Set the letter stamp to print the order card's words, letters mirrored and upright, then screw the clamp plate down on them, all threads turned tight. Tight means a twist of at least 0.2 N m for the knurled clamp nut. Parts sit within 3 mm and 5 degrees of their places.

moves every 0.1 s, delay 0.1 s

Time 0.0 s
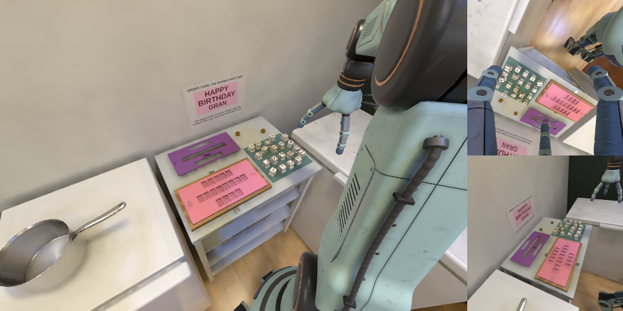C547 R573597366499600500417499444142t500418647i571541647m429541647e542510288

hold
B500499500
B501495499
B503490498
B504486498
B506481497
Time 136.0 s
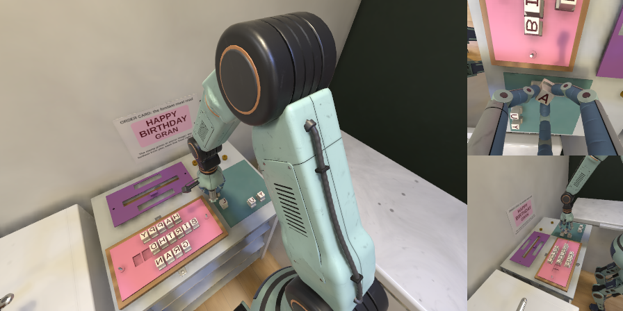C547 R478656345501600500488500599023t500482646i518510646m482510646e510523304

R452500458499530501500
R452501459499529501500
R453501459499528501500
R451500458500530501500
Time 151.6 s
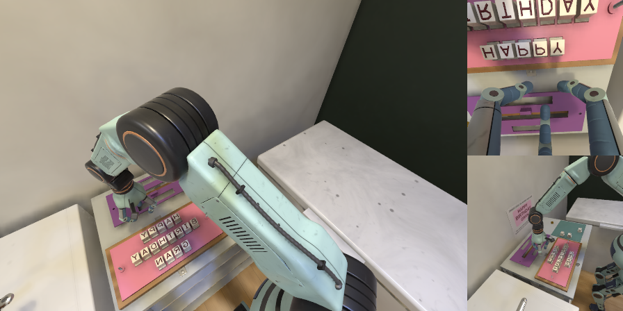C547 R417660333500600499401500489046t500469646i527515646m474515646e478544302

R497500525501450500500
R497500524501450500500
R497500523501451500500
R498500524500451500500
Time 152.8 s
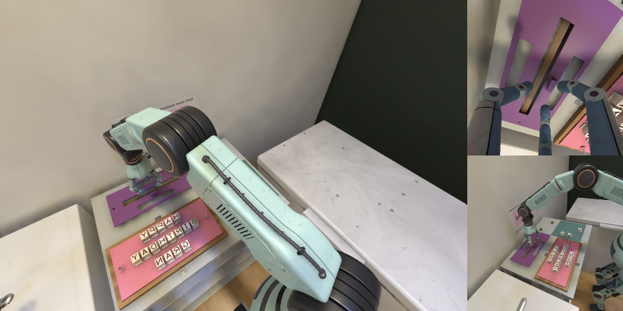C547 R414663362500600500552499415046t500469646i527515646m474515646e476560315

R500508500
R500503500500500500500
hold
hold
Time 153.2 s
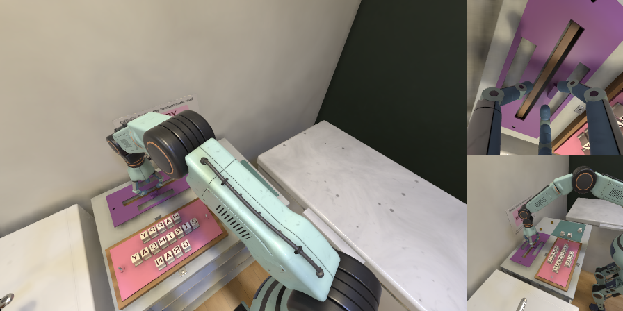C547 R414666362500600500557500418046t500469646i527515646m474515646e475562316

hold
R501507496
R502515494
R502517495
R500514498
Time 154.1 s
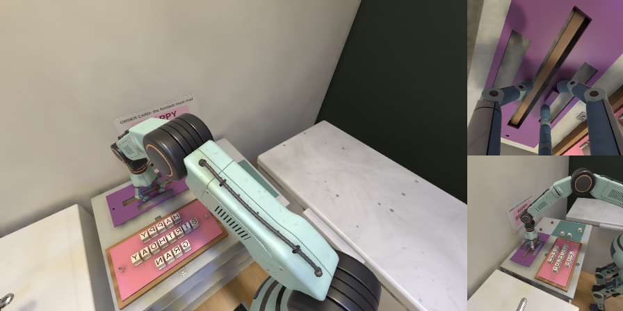C547 R415673361499600500557500418046t500469646i527515646m474515646e474564316

Rt500511501i490495501m509494501
R500501500t500511500m510494500
Rt500503499i495497499m505497499
Rt500503497i494496496m506497496
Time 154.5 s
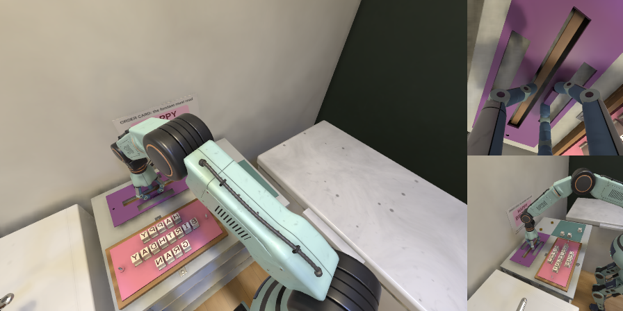C547 R415673361500600500557500418032t500478647i522513648m479512647e474564316

Rt500509495i485491491m515492491
Rt500516492i476487486m524488486
Rt500514493i475488486m524489486
hold
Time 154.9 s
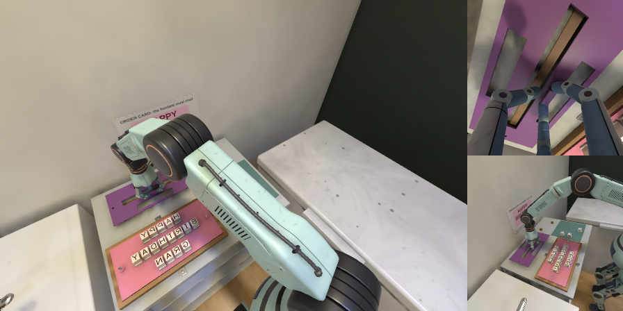C547 R415673360500600500557500418021t500488642i521507645m480506645e474564316

Rt500504498
hold
R501499499i476494488
R501499498
R502499497
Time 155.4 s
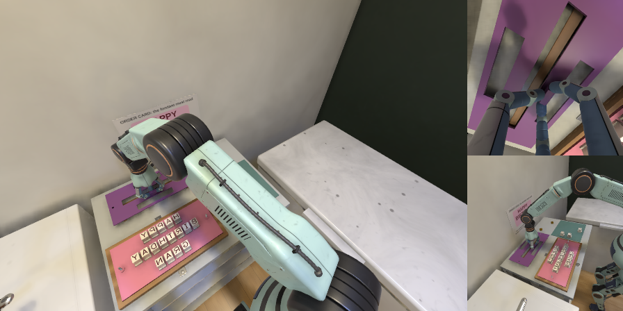C547 R415673360500600500557500418018t500491640i520505644m480504644e474564316

R502500497
R502500497
R501499498
R501499499
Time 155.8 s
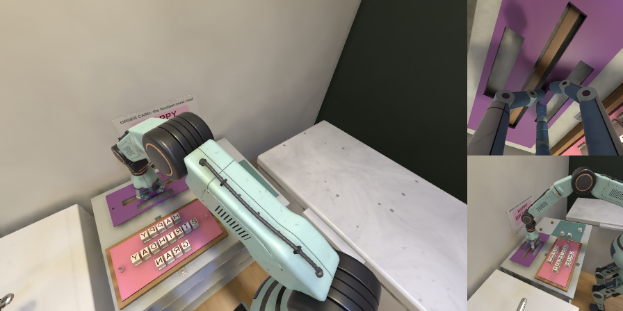C547 R416674359500600500557500418018t500491640i520505644m480504644e475563316

Rm524495487
hold
hold
R500491500501500500500
R500483499502500501500
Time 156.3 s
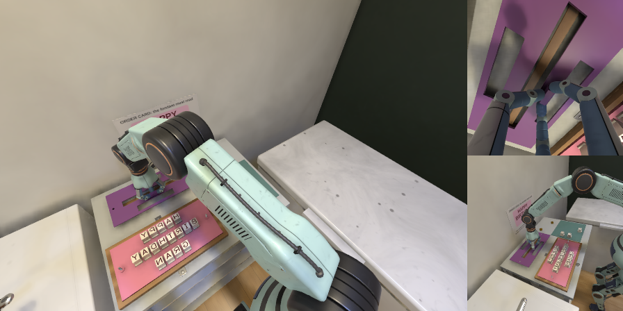C547 R416673359500600500557500418018t500491640i520505644m480504644e475562316

R500479499502500501500
R501476498502500501500
R504475494502500501500
R506475489502501502500
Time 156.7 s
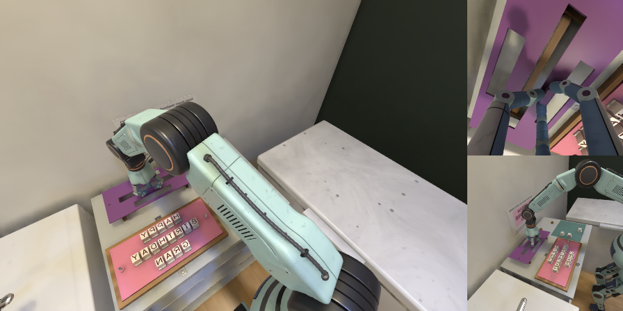C547 R416664358498600503557504418018t500491640i520505644m480504644e477556313

R510482481502504501500m524496488
R513491476501510501500
R512497477499521501500
R510499481497531501500
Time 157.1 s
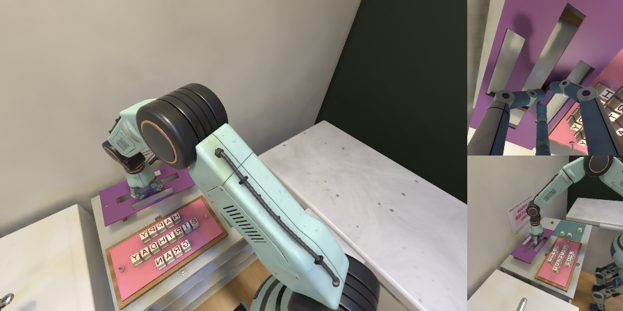C547 R421658350497600506547506412018t500491640i520505644m480504644e481545308

R509500484497536501500
R508500485498537500500
R507499486498537500500i475495487
R507499486498537501500
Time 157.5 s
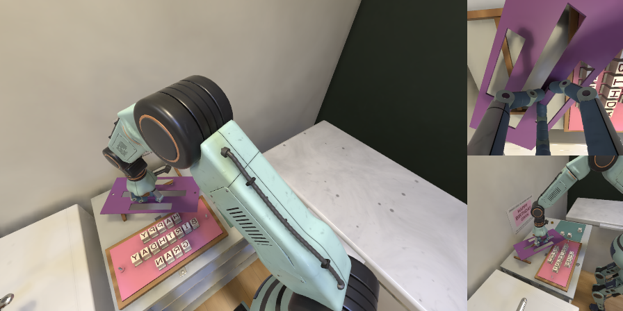C547 R424658343498600503496503400018t500491640i520505644m481504644e483541305

R508500486498537500500
R508500486498538500500
R507500486498538500500
R507499486498537500500
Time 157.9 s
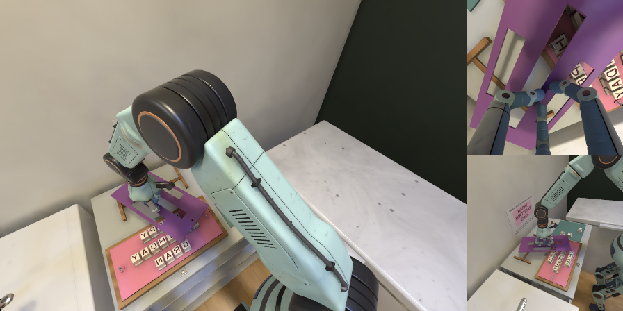C547 R428658337499600501443501418018t500491640i520505644m480504644e485538302

R508499486498537499500
R508499486499537499500
R508500486499537499500
R507499486499537499500
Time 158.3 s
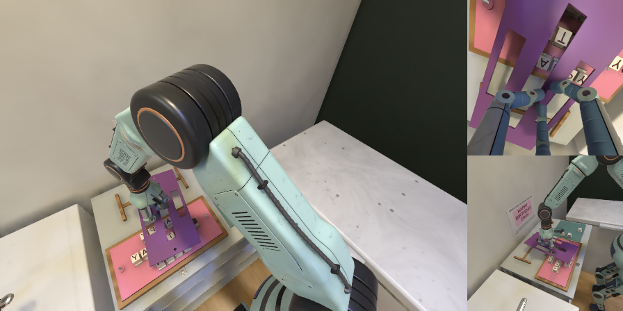C547 R431657331500600500408500460018t500491640i520505644m480504644e486535300

R507500486499538498500
R508500486499538498500
R508499486499537498500
R507499486499537498500
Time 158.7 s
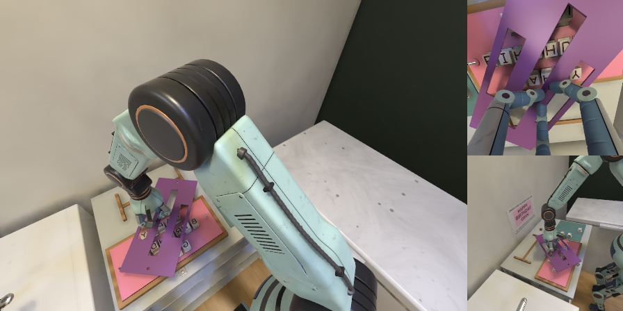C547 R434658324502600498401502516018t500491640i520505644m480504644e487533298

R507500486499537498500
R508500486499537498500
R507502488500534498500m525496488
R506506489500529498500
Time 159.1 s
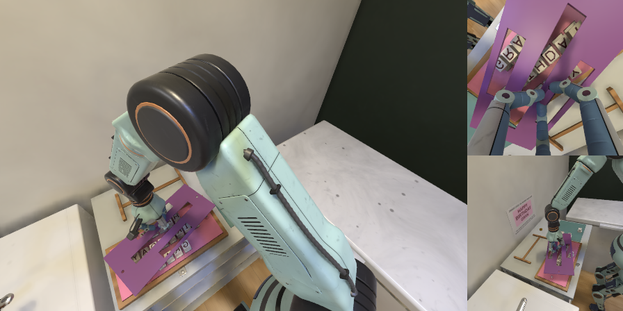C547 R438658318503600495424505565018t500491640i520505644m480504644e489531296

R503510492499519499500
R502512496499511499500i475495487
R501508499
R500503500500501500500
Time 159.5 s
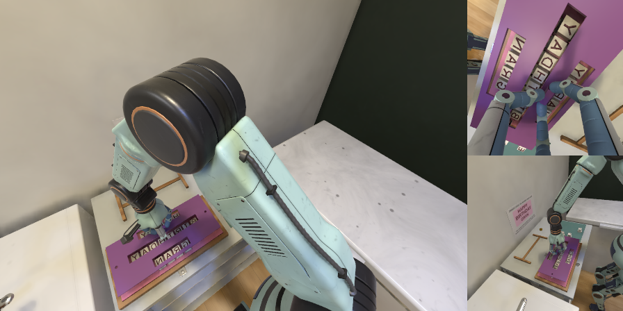C547 R439662316504600494443507582018t500491640i520505644m480504644e487532296

hold
R500499500
hold
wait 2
R500502500
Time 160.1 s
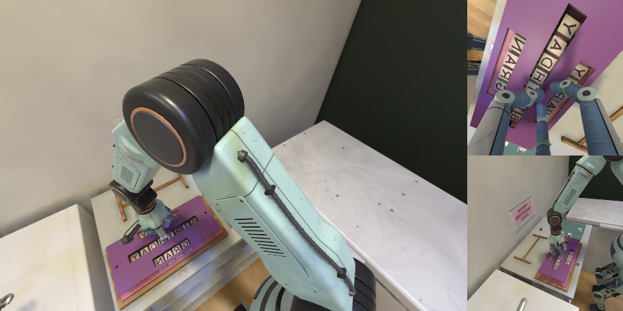C547 R439662316504600494443507582018t500491640i520505644m480504644e487532296

R500505501
R500506501
R500505501
R500504500m525496487
